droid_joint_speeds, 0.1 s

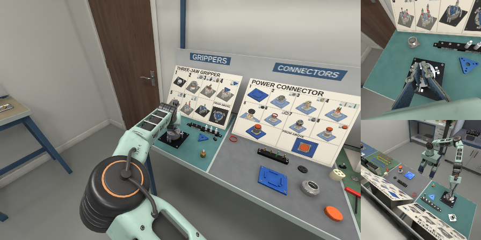R joints -94 65 -73 84 -106 -35 -17, 533 542 104, 61 30 -74, 45 -89 1, 6. Torso joints 335. Base. Camera -5 179 607, 70 41 -59, 51 -86 0

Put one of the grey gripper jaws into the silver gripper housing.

[-0.04, 0.10, 0.02, 0.03, 0.02, 0.07, 0.12, 1.00, 0.000, 0.000, 0.000, 0.00]
